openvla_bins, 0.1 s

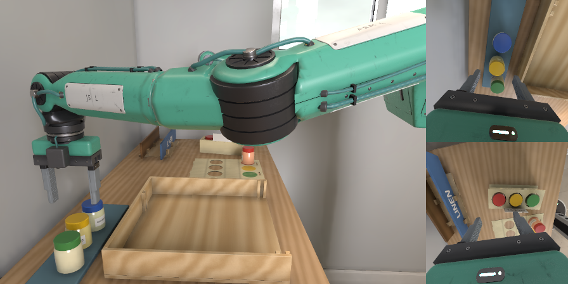R -22 -125 1237, 1 96 28, 100 1 -4, 73. L -278 109 595, -1 96 28, 100 2 -4, 75. Base. Camera 390, 1 -96 -27

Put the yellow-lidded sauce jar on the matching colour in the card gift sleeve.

128 128 128 128 128 128 169 128 136 130 128 128 128 174 128 128 128
